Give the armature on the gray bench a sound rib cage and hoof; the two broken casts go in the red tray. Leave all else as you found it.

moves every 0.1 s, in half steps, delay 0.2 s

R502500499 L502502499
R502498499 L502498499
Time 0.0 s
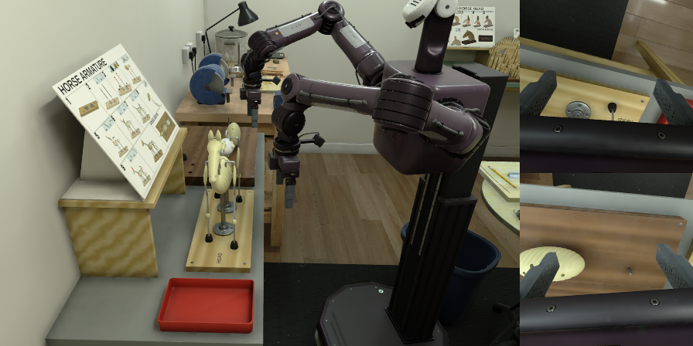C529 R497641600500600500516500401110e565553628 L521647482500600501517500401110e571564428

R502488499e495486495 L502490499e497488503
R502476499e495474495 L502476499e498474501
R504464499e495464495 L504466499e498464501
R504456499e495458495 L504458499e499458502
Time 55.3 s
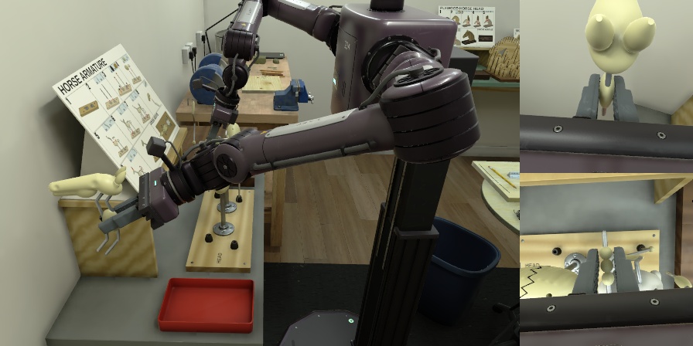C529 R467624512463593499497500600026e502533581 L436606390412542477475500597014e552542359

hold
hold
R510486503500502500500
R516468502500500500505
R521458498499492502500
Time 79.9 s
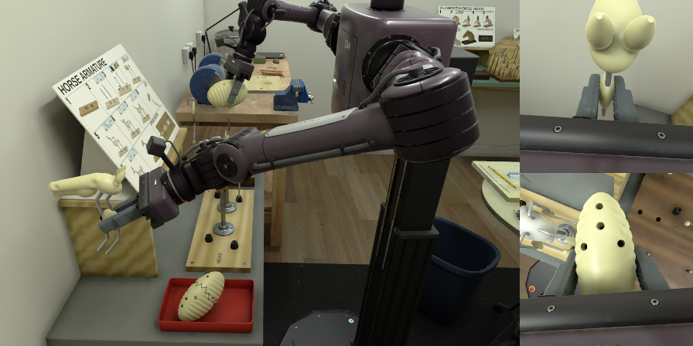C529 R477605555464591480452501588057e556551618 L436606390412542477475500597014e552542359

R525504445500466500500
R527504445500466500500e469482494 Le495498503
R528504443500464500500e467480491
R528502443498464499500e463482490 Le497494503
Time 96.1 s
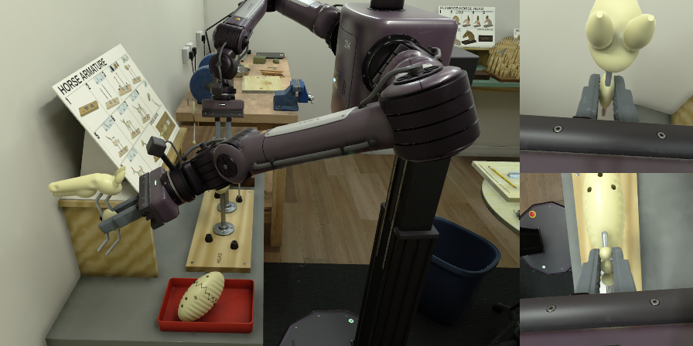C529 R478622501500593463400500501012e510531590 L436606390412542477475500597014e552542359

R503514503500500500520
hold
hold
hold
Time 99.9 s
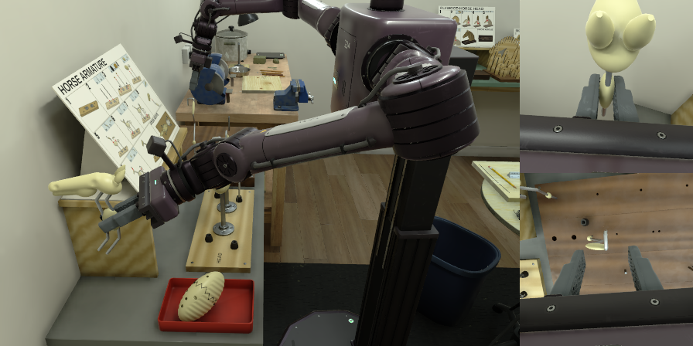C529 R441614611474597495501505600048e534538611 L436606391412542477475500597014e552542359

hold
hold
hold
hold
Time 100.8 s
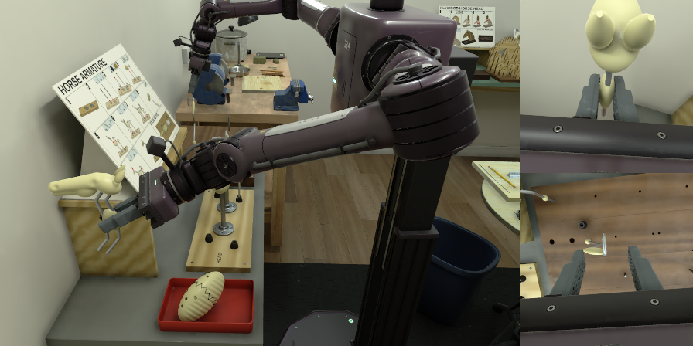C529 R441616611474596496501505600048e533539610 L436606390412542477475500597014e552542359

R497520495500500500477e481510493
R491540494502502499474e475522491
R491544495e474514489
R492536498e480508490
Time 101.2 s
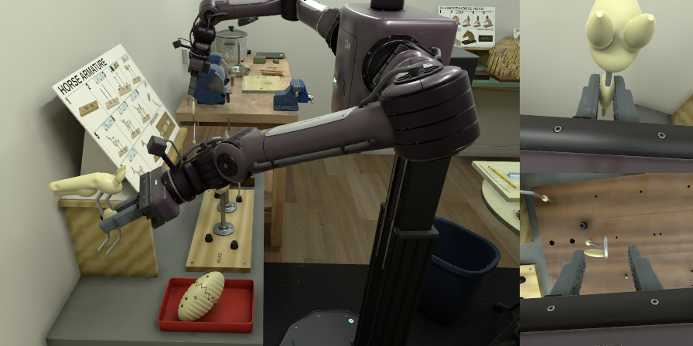C529 R439620610474597497502504600048e531542610 L436606390412542477475500597014e552542359

R497520497
hold
hold
R504500499500500500478
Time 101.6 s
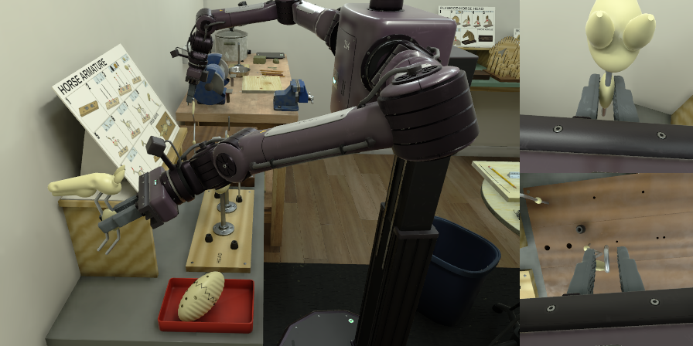C529 R438625610475597497502504600022e529543609 L436606390412542477475500597014e552542359

hold
hold
hold
hold
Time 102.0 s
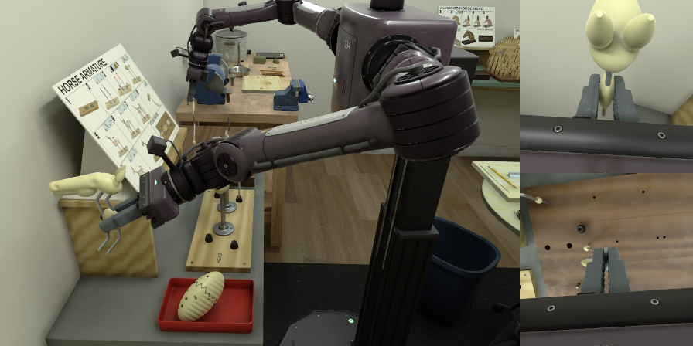C529 R438625610475597497502504600004e529543609 L436606390412542477475500597014e552542359

hold
R504490501
R504480501
R502474501
R506470500
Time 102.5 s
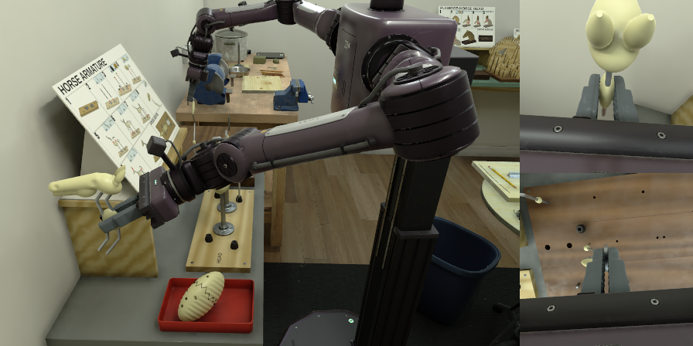C529 R438624610475597497502504600004e529542609 L436606390412542477475500597014e552542359

R524464496
R546460490
R565464468501500498500
R577474446500500494500
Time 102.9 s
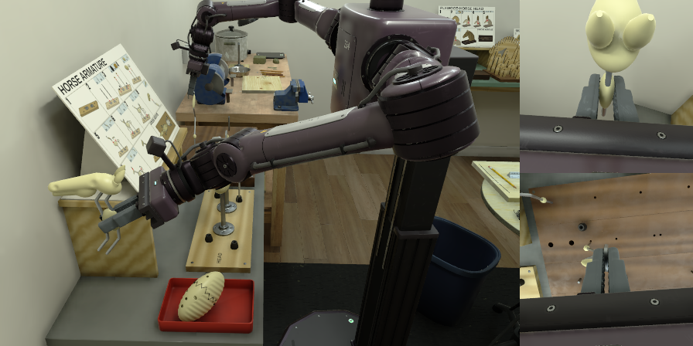C529 R440618610474597497502504600004e532541610 L436606390412542477475500597014e552542359

R573490429500498492500
R566504418501498490500
R563510413501500490500
R563512413501500490500
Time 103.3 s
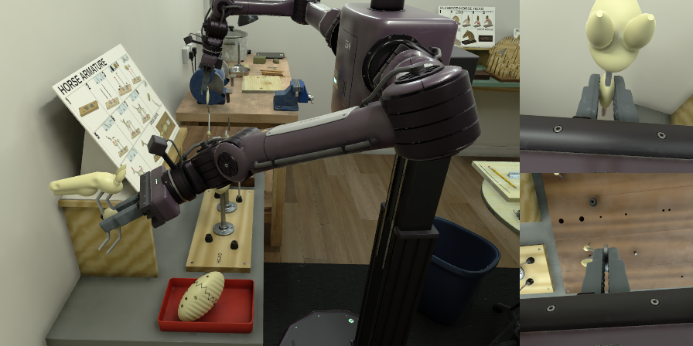C529 R455612600477597497502503600004e543544615 L436606391412542477475500597014e552542359

R567510415501498490500e493490496
R567510415501498490500e489480495
R566508416501500490500e480476490
R566510416499500489500e475476487
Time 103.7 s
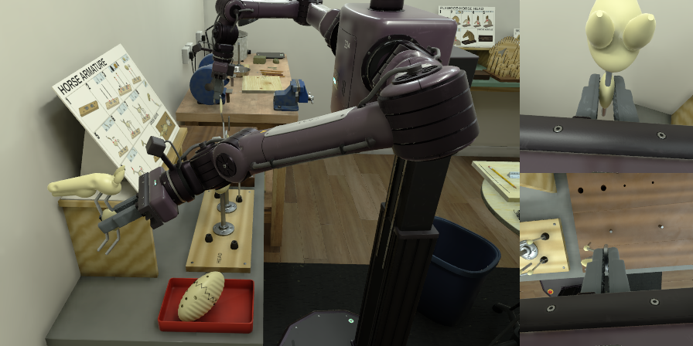C529 R468614581484599499501502600004e544544615 L436606390412542477475500597014e552542359

R565510414499498489500
R563510413501498490500
R557510412500500492500
R550508408500500492500
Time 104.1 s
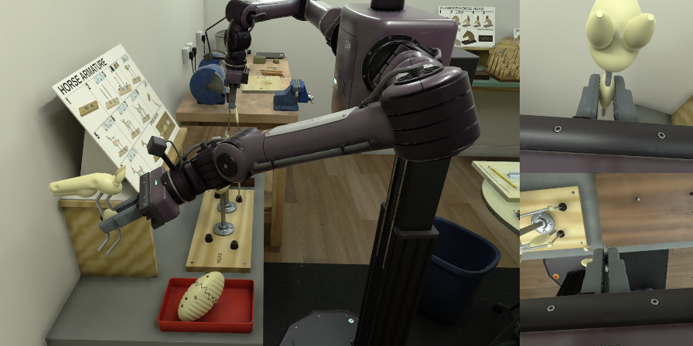C529 R482615562491600499501501600004e540540613 L436606390412542477475500597014e552542359

R539506403e428448445
R527506400499498496500e425438432
R518504397e424450421
R509504397e424468415
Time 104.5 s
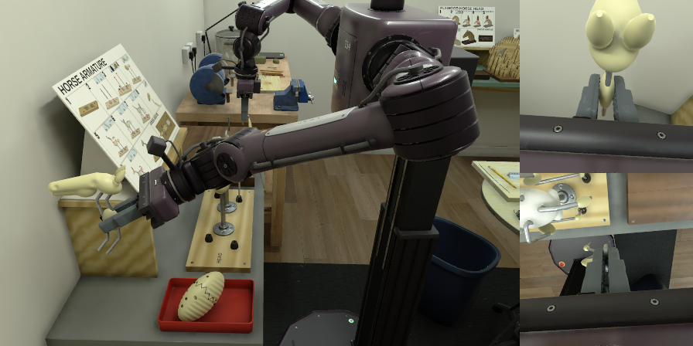C529 R492617542497600500501500600004e527532605 L436606390412542477475500597014e552542359

R503506397e427478410 L504500501501502502500
R501504399e436482406
R497504406499500504500e449486412 L504500501500500500500
R492502417499500510500
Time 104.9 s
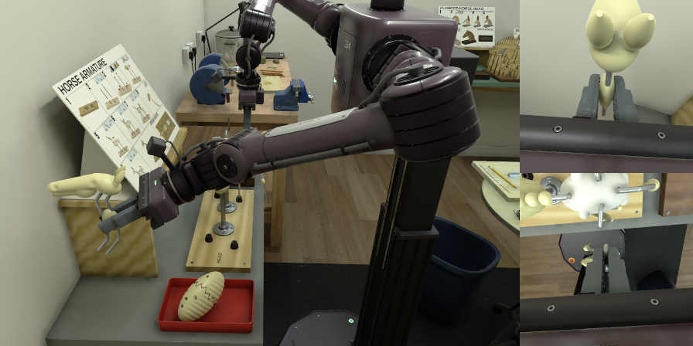C529 R494618516498600500500500600004e507522581 L436606390412541478475499597014e553542359

R487502432498500514500
R483502448497500518500
R482502460499500520500
R480500466499500520500
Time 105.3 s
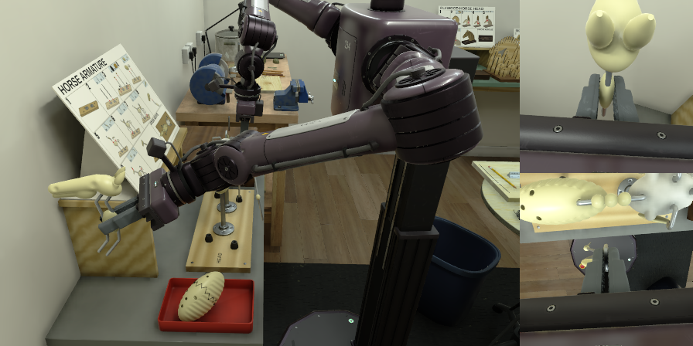C529 R492618500492600500500500600004e501521568 L436606390412542478475499597014e553542359

R483500471499500518500
R488500476500500515500 L501500502
R494500486
hold
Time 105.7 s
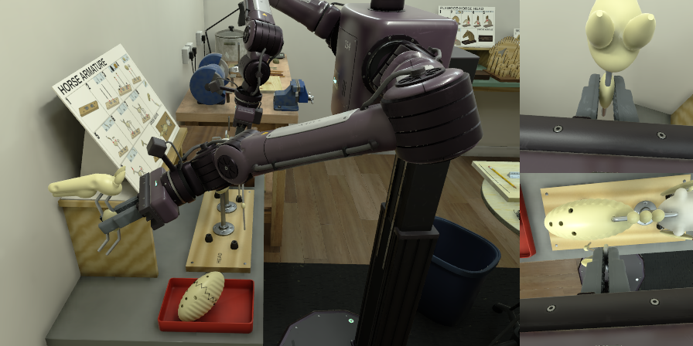C529 R487618490476597500501500600004e498520556 L436606390412542478475499597014e553542359

R503502505
hold
hold
hold
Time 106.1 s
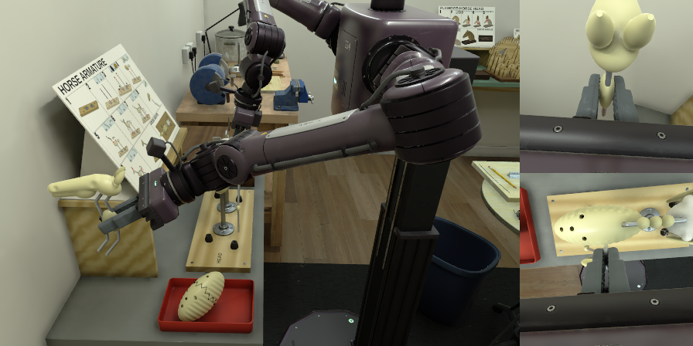C529 R486618489474597500500500600004e498520555 L436606390412542478475499597014e552542359

R503502503
R503502505
hold
hold
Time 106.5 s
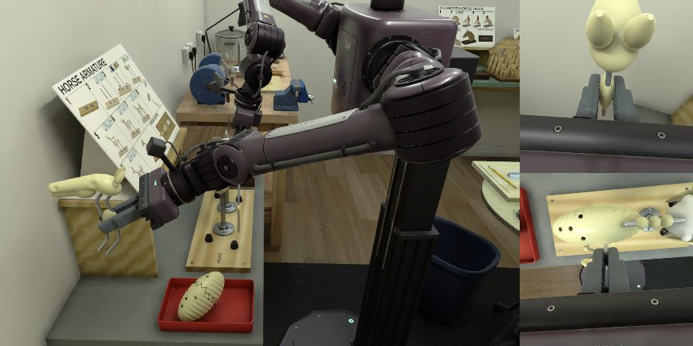C529 R486618489474597500500500600004e498520555 L436606390412542478475499597014e552542359

hold
hold
R498502485499500502500
R493504471
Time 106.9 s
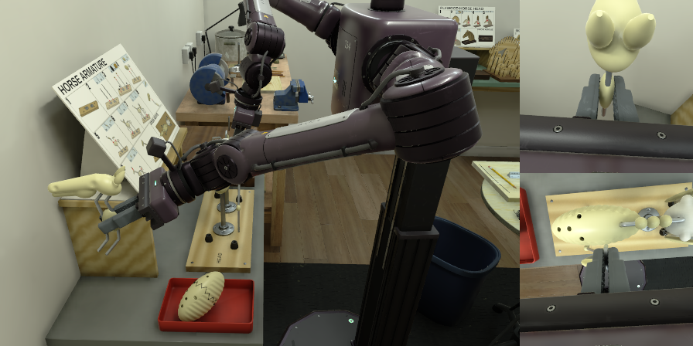C529 R486618490474597500500500600004e498520555 L436606390412542478475499597014e552542359

R491508466
R491510471
R496512484
R501512498e500498492
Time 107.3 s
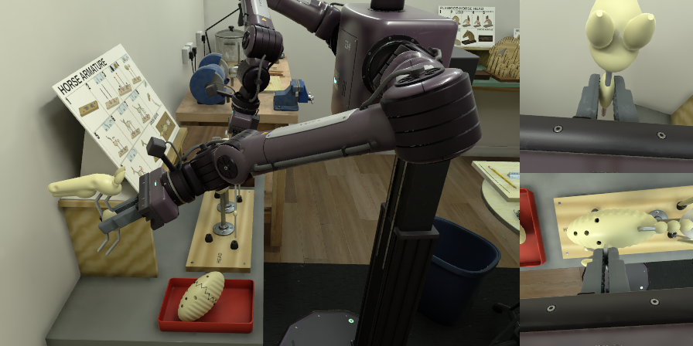C529 R484619483474597500500500600004e497521550 L436606390412542478475499597014e552542359

R503512505
R503510505
R501508502500498500500
hold
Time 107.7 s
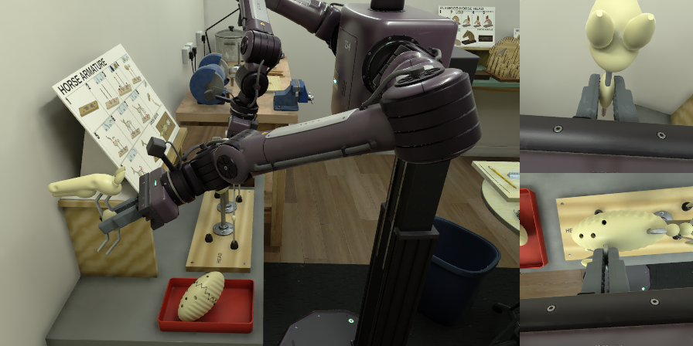C529 R484621482474596500500500600004e496521547 L436606390412542478475499597014e552542359

hold
hold
R503510503500502500500
R503518503500502500520
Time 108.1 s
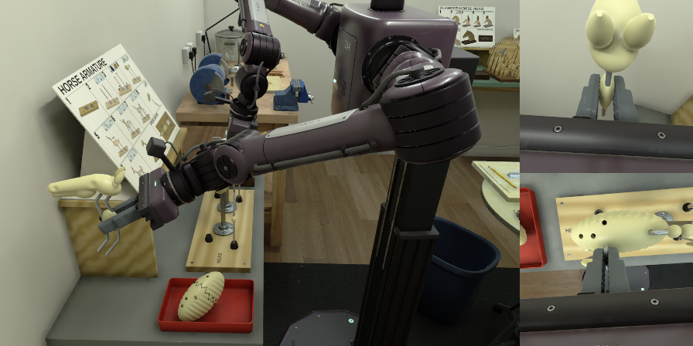C529 R484622482474597500500500600004e496522547 L436606390412542478475499597014e552542359

R502514501
R502506501
hold
hold
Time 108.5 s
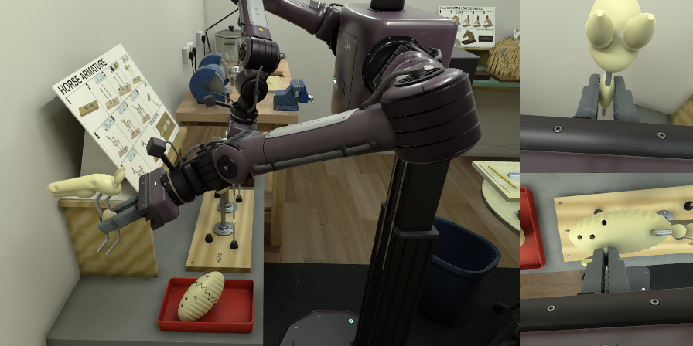C529 R484624482474597500501500600004e495523546 L436606390412542478475499597014e552542359

hold
hold
hold
R508482502
R511462507
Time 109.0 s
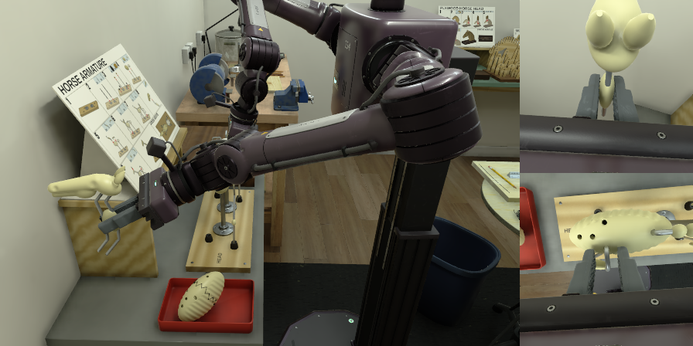C529 R484625482474597500500500600024e495523546 L436606390412542478475499597014e552542359

R507450527
R500450554
R487466579
R476486597
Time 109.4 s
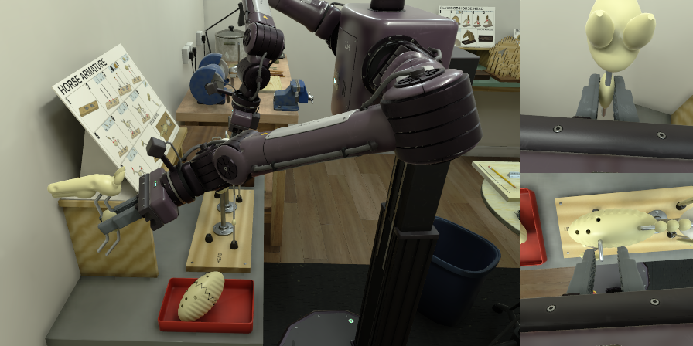C529 R485616485474596500500500600024e497519550 L436606390412542478475499597014e552542359

R471496606e534502603
R470496604e543502601
R473494600498500499500e550512597
R473494600
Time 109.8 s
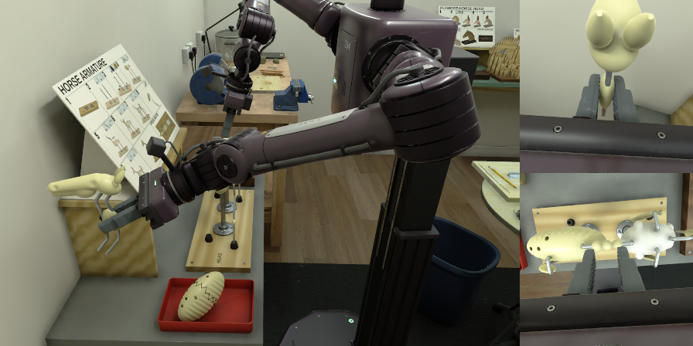C529 R479612507474597500500500600024e504518572 L436606390412542478475499597014e552542359

R470494602
R468496603502500501503
R460496601
R455498598500502500505e546520546
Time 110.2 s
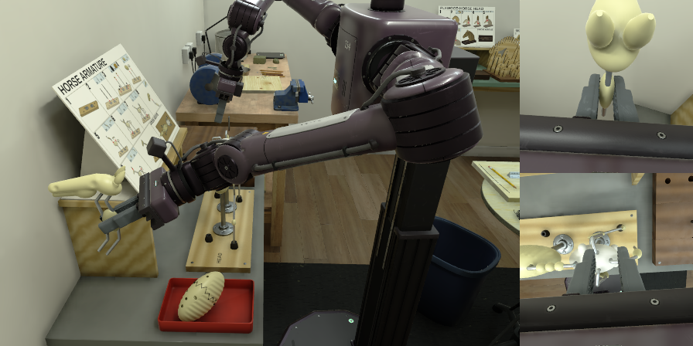C529 R471610531474597499500501600024e519524596 L436606390412542478475499597014e553542359

R446498591
R440498585500500500509
R435500580
R428502574499500502505
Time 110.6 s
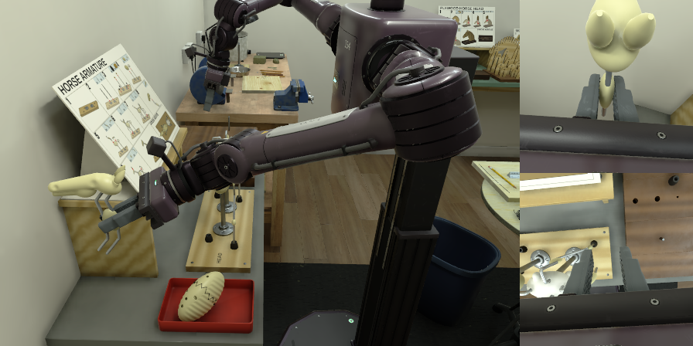C529 R459610552475597498501502600033e527529605 L436606390412542478475499597014e552542359

R421504568
R417502562501500502505
R415502560
R414504555500502500504e450508464
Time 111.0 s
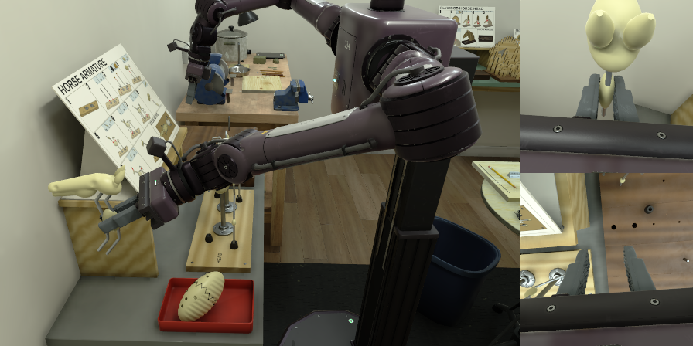C529 R441610568474597498500502600043e524530603 L436606390412542478475499597014e552542359

R420512549e443516458
R431522539499500502500e448514457
R454530525
R478534511
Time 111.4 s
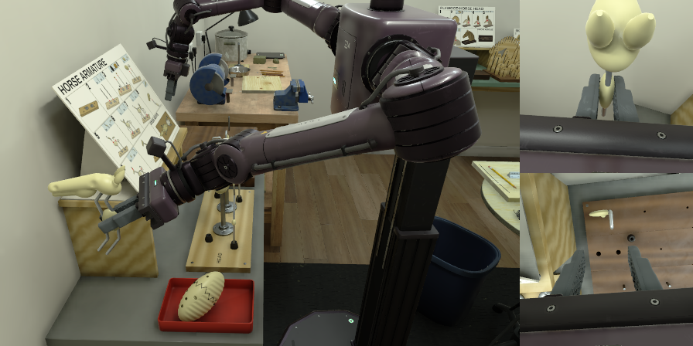C529 R423613579475597498501502600047e514532595 L436606390412542478475499597014e553542359

R494522500
R501508498
hold
hold
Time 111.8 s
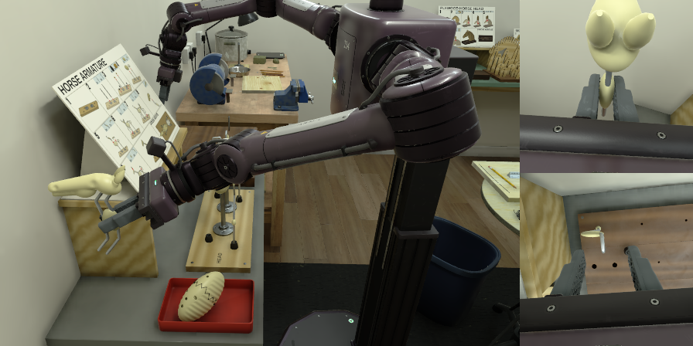C529 R420617580474597498501502600047e511535593 L436606390412542478475499597014e553542359

hold
hold
R504500499
hold
R502500499
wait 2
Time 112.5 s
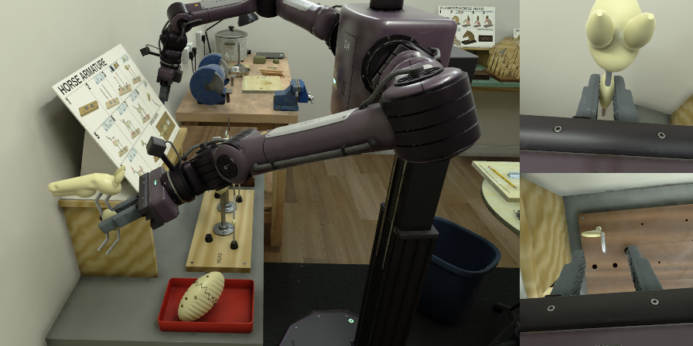C529 R420617580474597498501502600047e511535593 L436606390412542478475499597014e553542359

hold
R502512499502500501487
R501526496502500501475
R497534495502500501500
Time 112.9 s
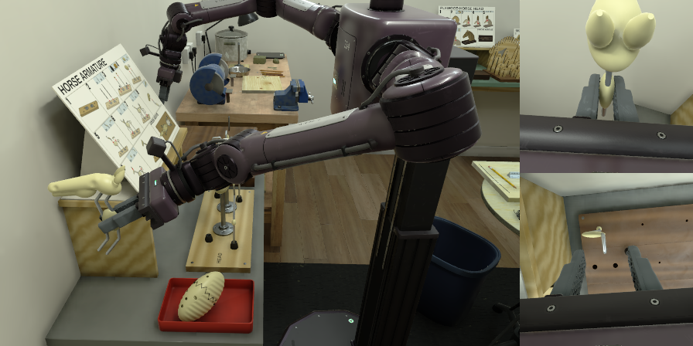C529 R420618580474597498501502600047e511535593 L436606390412542478475499597014e553542359

R495534496501500502500
R497532497
R498524499
R500512500
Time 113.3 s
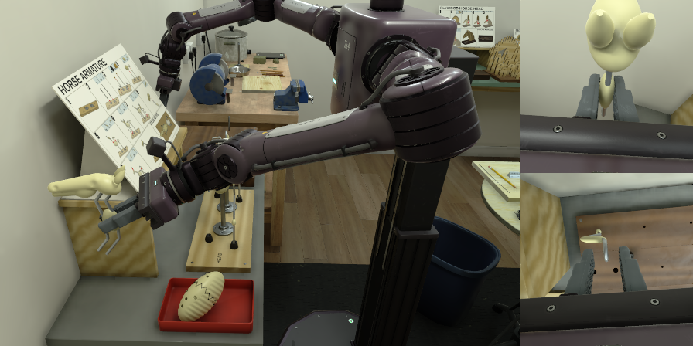C529 R418625579473596500501501600022e509537592 L436606390412542478475499597014e553542359

hold
hold
R504500501502500501478
hold
R504500499500500500500
